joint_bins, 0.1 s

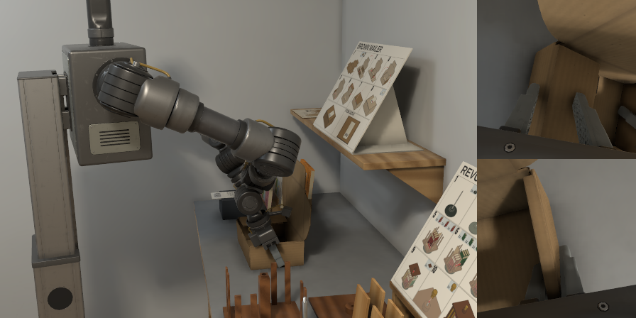R joints 66 9 -112 89 -63 -48 -2, 488 -95 20, 40 -7 -91, -17 -99 0, 9. L joints 57 37 -92 101 -32 -32 -55, 527 126 85, 40 -40 -82, -15 -91 37, 41. Torso joints 850. Base. Camera -111 -1597 711, 30 93 -23, 95 -31 -3

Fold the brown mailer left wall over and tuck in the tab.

128 128 128 128 128 128 128 0 131 121 124 126 119 118 131 96 128 128 128 128
